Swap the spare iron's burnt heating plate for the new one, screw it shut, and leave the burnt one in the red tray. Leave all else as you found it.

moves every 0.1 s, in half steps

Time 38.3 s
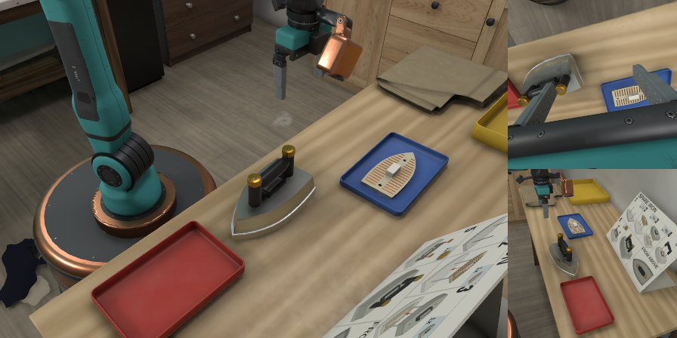C542 R523616443500600500571500570110

R498498501
R497498495500510500500
R493500488500526500500
R487502474500554500500
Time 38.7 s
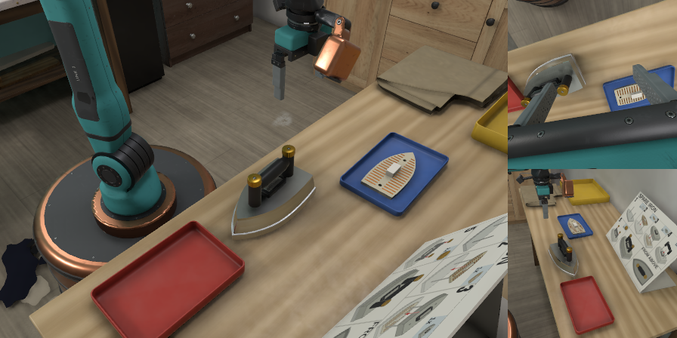C542 R523617442500600500576500565110

R482504461500584500500
R479506448500608500500
R477506441500622500500
R475508439500626500500
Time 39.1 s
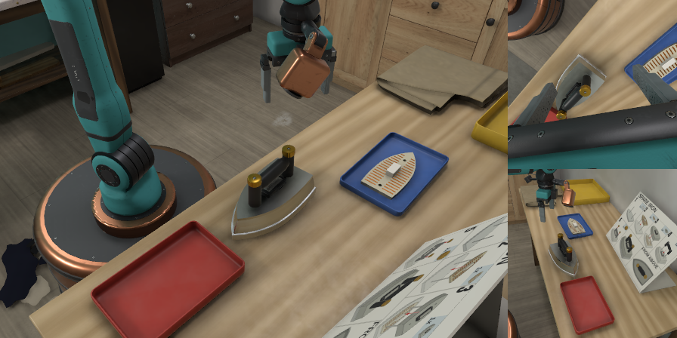C542 R520618436500600500597500524110

R475508439500628500500
R475508439498630500500
R475508439498630501500
R475508439500630502500
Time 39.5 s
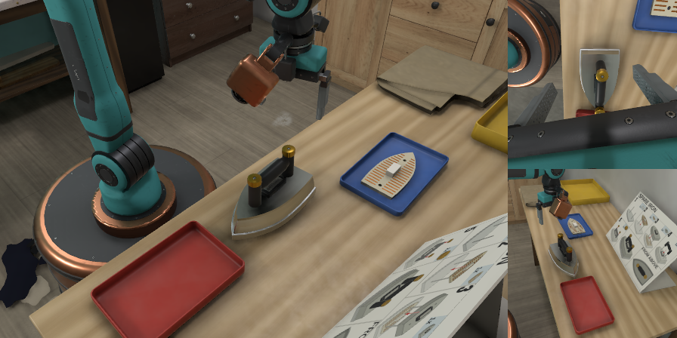C542 R517619426500600500590500457110

R474508436500630500500
R474508436500630500500
R474506436500630500500
R475506439500630500500
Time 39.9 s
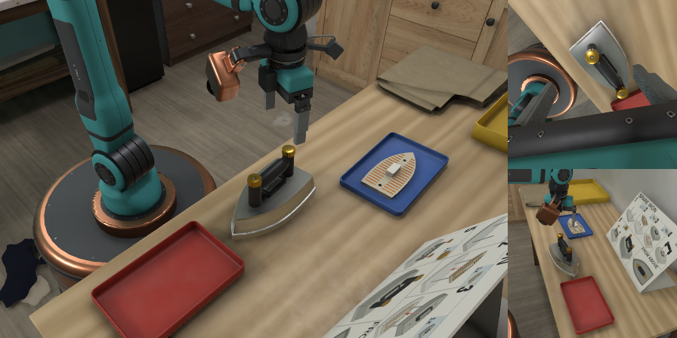C542 R513621415500600500534500406110

R475508441500628500500
R477506447500614500500
R481506457500592500500
R486502470500562500500
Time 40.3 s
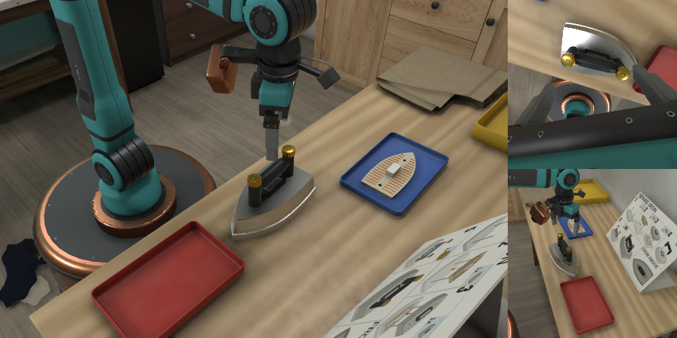C542 R510622407501600500476500403110

R491500484500536500500
R496498493
hold
hold
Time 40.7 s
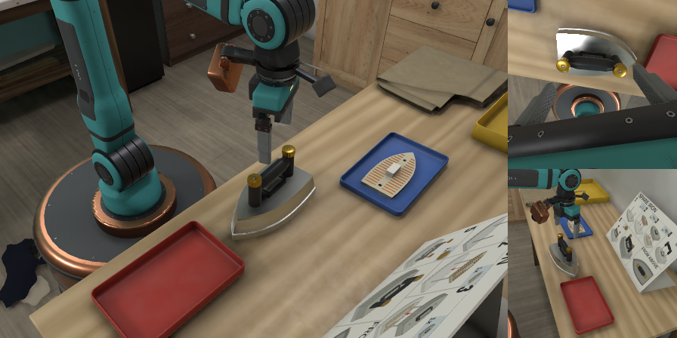C542 R509622406501600500465500406110

hold
hold
hold
hold
R497496503
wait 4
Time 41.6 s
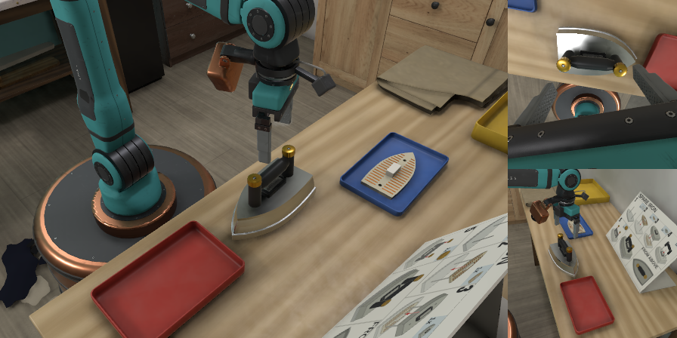C542 R509622406501600500465500406110

R506508512500500500460
R514518526500500500460
R530536548500500500460
R541552563500500500460
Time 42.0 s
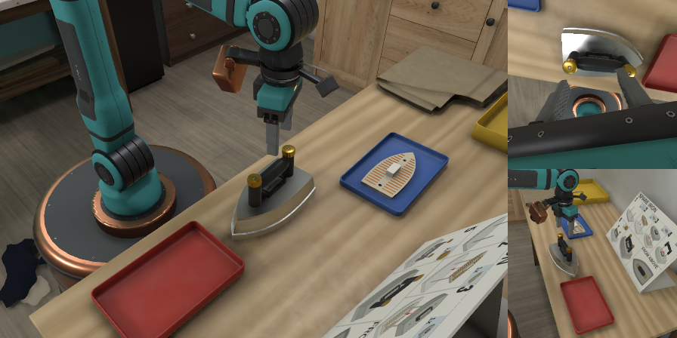C542 R512625410500600500465500406057

R537566562500500500472
R528572548
R514562528
R507548514
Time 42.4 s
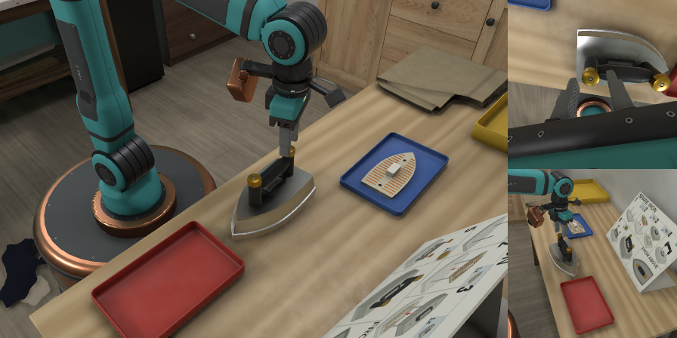C542 R516636417500600500465500406040

R501528506
hold
hold
hold
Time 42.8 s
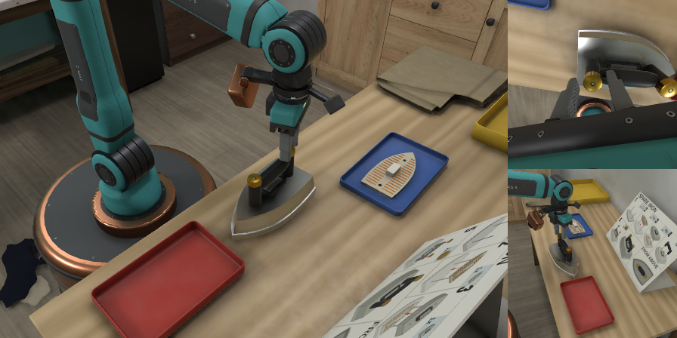C542 R516639417500600500465500406040

R498498500500500500472
hold
hold
hold
R498498501500492500500
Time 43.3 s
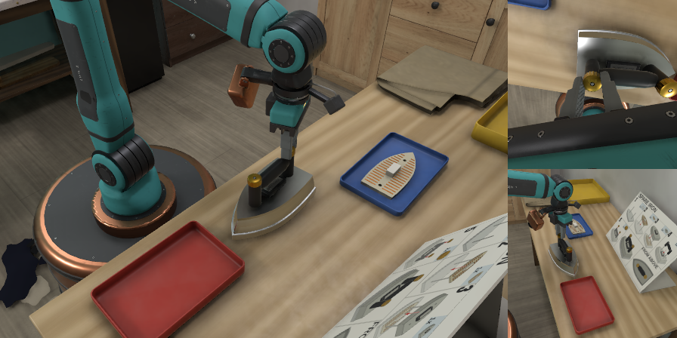C542 R516639417500600500465500406024

R498498501500452500500
R498498501500408500500
R498498501500370500500
R498498501500352500500
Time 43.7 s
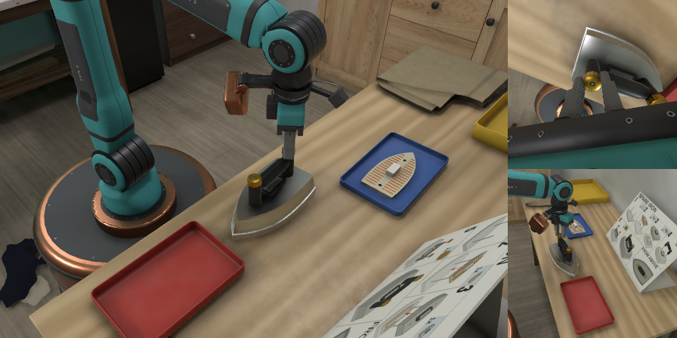C542 R516639417500600500491500400024

R498498500500346500500
R498498500500342500500
R498498500500342500500
R498498500498342500500
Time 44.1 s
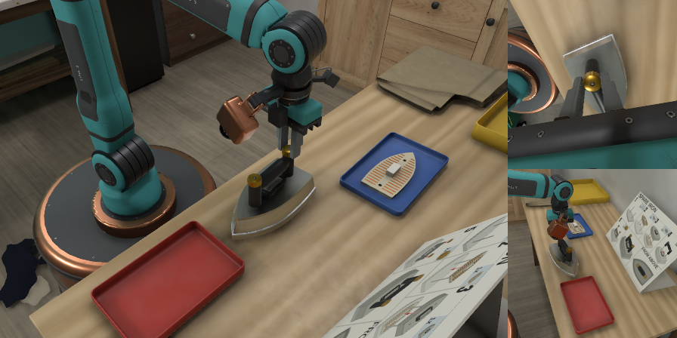C542 R516639417500600501574500433024

R498498500498342500500
R498498500498342500500
R500498500498342500500
R500498500498342500500
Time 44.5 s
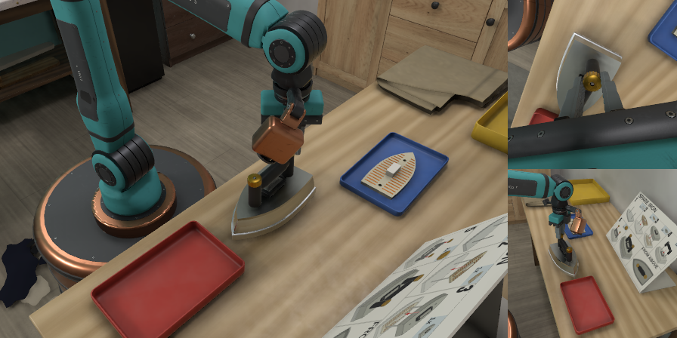C542 R516639417500600501600500510024

R500498500498342500500
R500498500499342498500
R500498500500342498500
R500498500500342498500
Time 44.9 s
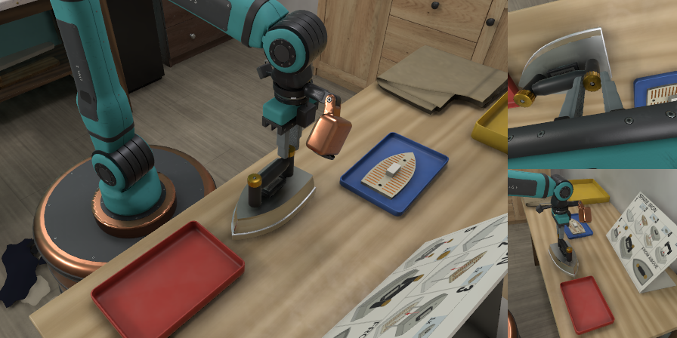C542 R516639417499600500567500574024

R500498500500342498500
R500498500500342498500
R500498500500342498500
R500498500500344498500
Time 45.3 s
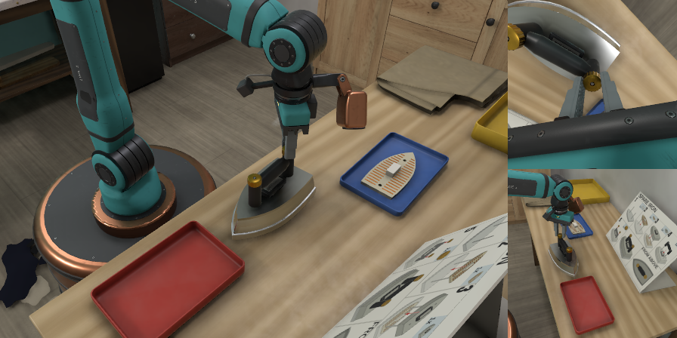C542 R516639417499600500480500598024

R500498500500344498500
R500498500500342500500
R500498502500342500500
R500498502500342500500
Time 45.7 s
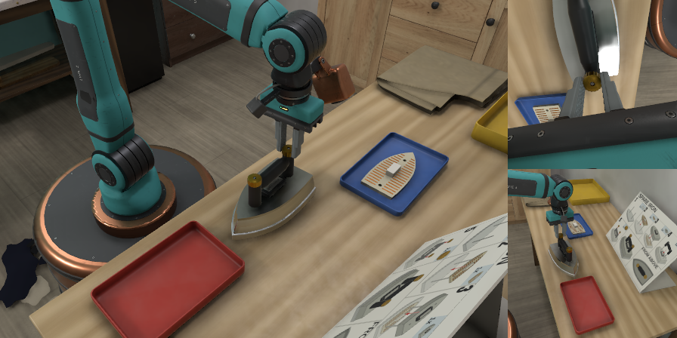C542 R516639417500600500414500551024

R500498502500342500500
R500498502500342500500
R500498502500342500500
R500498502500350500500
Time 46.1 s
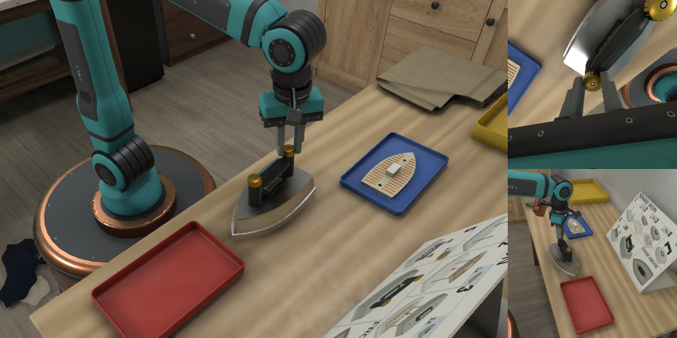C542 R516638417500600500405500470024

R500498502500388500500
R500498502500434500511
hold
hold
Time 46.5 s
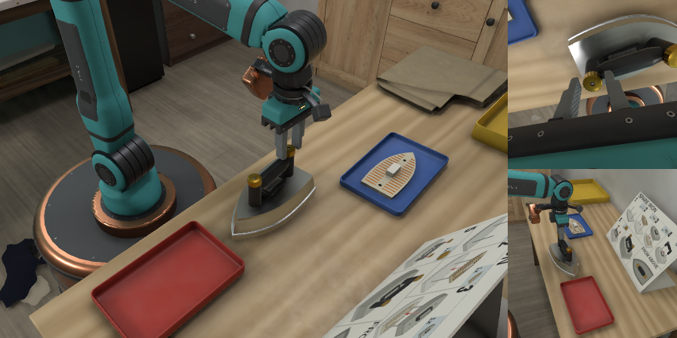C542 R516639417500600500430500429035

hold
R498498500500508500500
R498498500500548500500
R498498500500592500500
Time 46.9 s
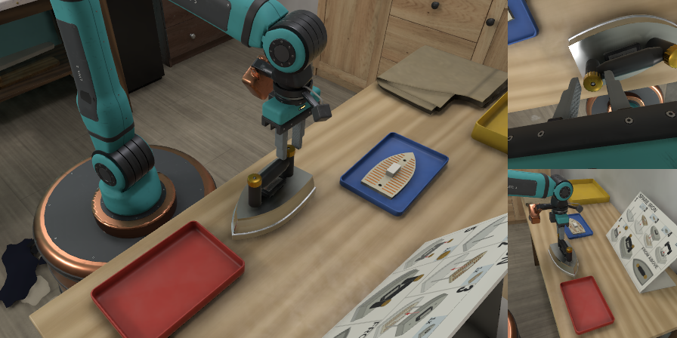C542 R517639417500600500427500432035

R498498501500630500500
R498498501500648500500
R498498501500654500500
R498498501500656500500
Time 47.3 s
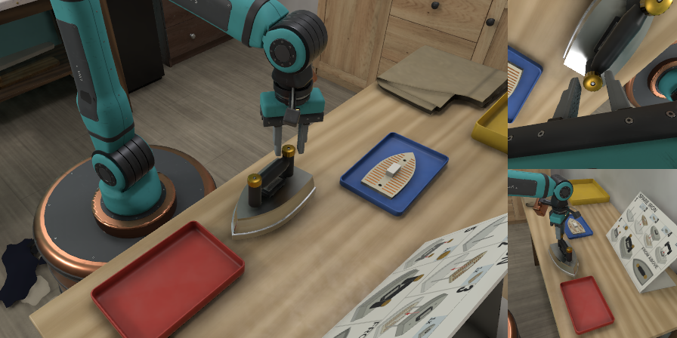C542 R516639417500600500400500496035

R498496501500658498500
R498496501500658498500
R498496500500658498500
R498498500500658500500
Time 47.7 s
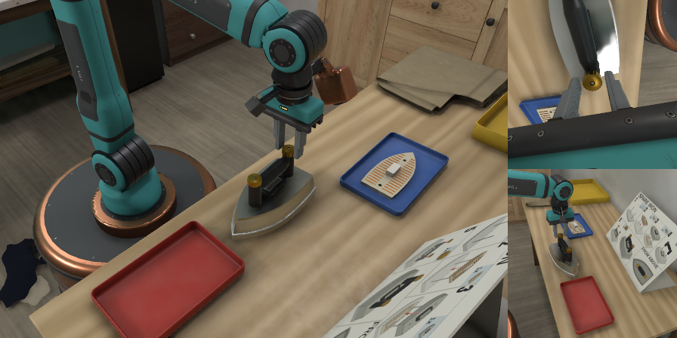C542 R516638417500600500430500572035

R498498500500658500500
R498498501500658500500
R498498501498658500500
R498498501498658500500
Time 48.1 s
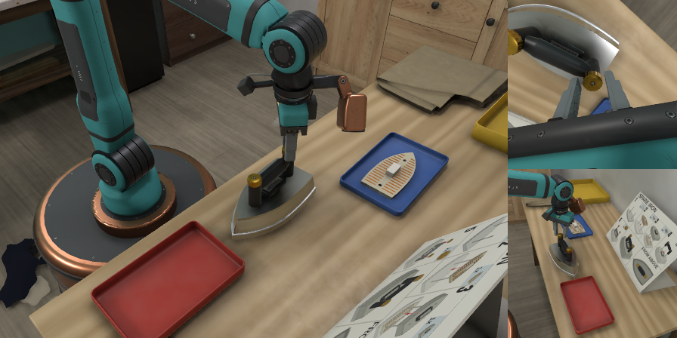C542 R516638417500600501497499600035

R500498502498658500500
R500498502500658500500
R500498502500656500500
R498498501500656500500
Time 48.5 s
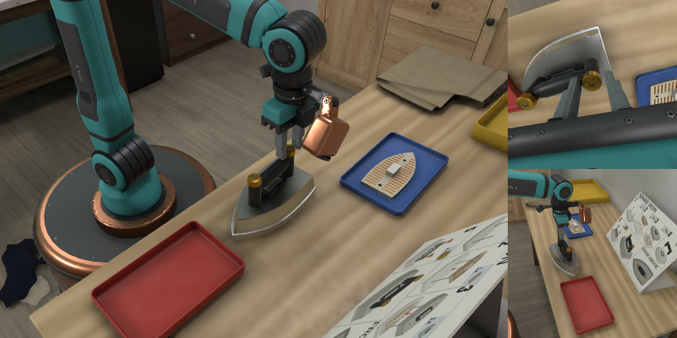C542 R516639417500600500579500561035

R498498500500658500500
R498498500500658500500
R498498500500658500500
R498498501500658500500
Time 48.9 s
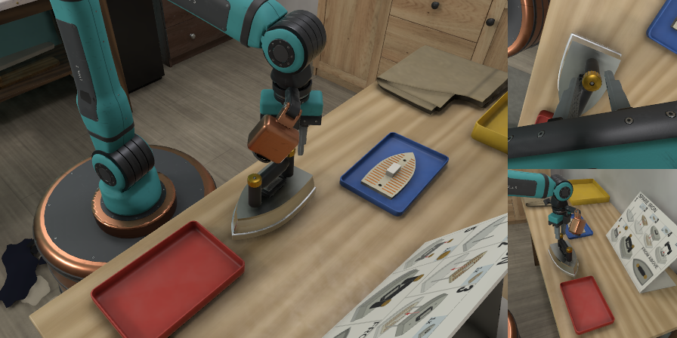C542 R516639417501600500600499493035

R498498501500658500500
R500498502502658500500
R500498502502658500500
R500498500502656500500
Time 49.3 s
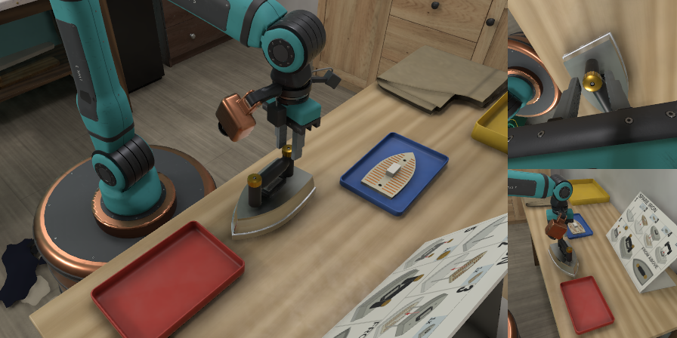C542 R516639417501600500553500415035

R498498500502656500500
R498496500500650500500
R498498501500612500500
hold
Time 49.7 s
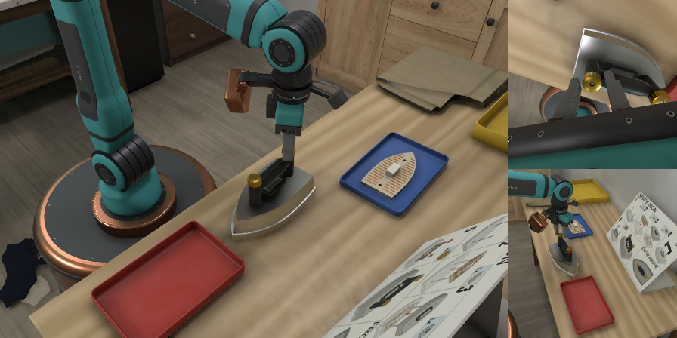C542 R516639417500600500477500403035

R498498501
hold
hold
hold
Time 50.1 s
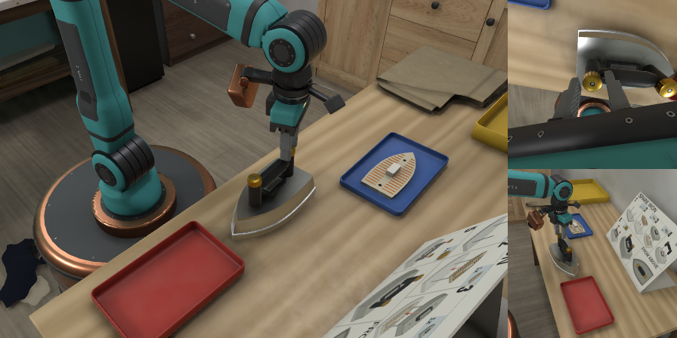C542 R516639417500600500466500406035

R498498501500500500477
hold
hold
hold
R498498501500492500500
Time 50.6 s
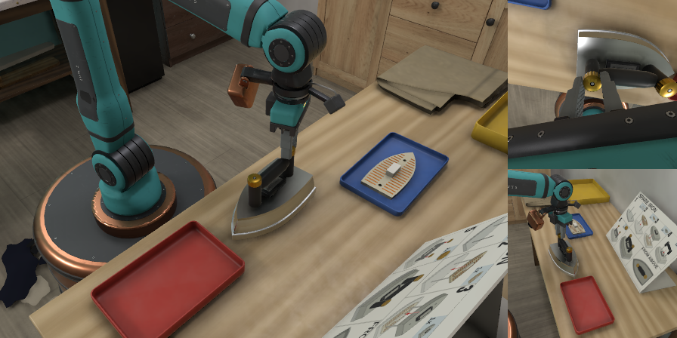C542 R516639417500600500466500406024

R498498501500454500500
R498498500500408500500
R498498500500372500500
R498498500500352500500
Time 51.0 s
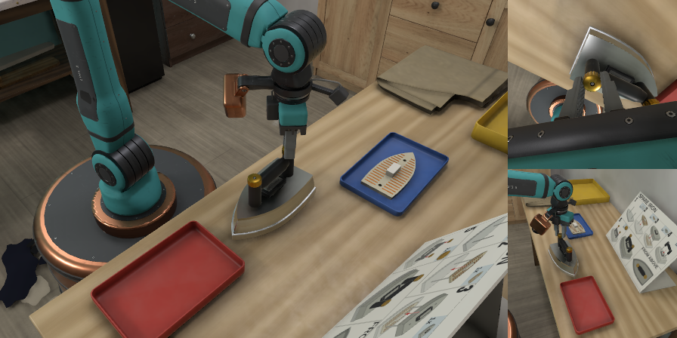C542 R516639417500600500511500401024

R498498500500346500500
R498498500500344500500
R498498500500342500500
R500498500500342500500
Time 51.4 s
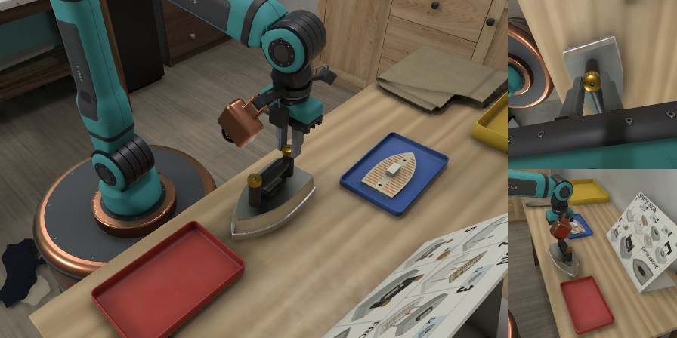C542 R516638417500600500581500441024

R500498500500342500500
R500498500500342500500
R500498500498342500500
R500498500498342500500
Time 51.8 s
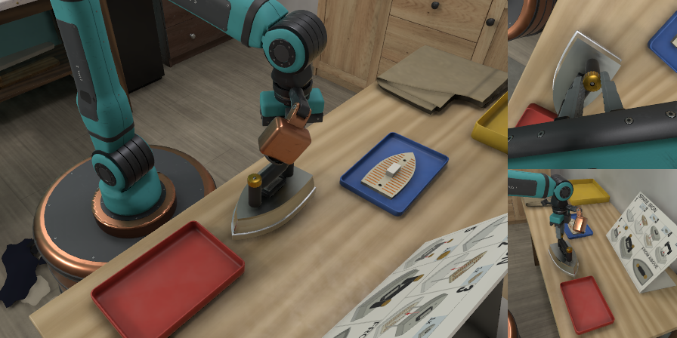C542 R516638417500600500598500520024

R500498500498342500500
R500498500498342500500
R500498500498342500500
R500498500500342498500
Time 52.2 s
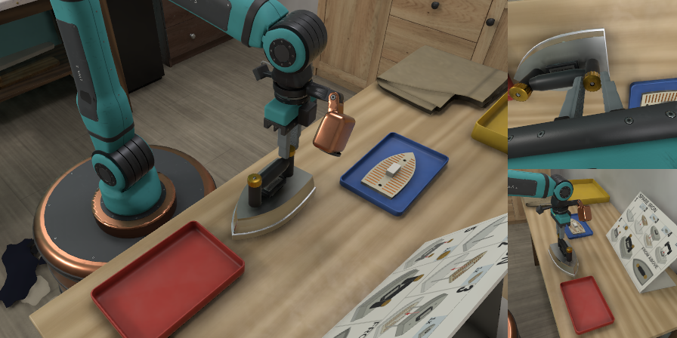C542 R516638417499600500550500586024

R500498500500344498500
R500498500500344498500
R500498500500342498500
R500498500500342498500
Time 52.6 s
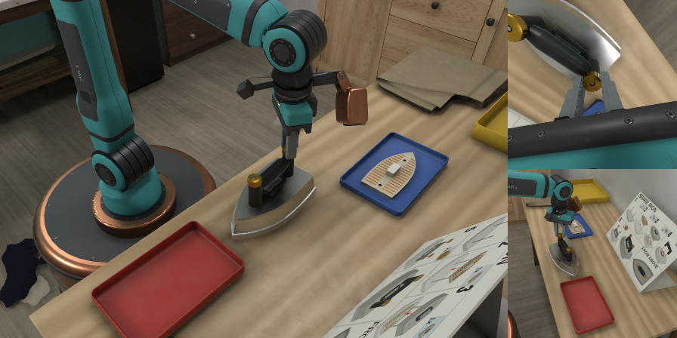C542 R516638417499600500470500595024

R500498500500342498500
R500498500500342498500
R500498500500342500500
R500498502500342500500
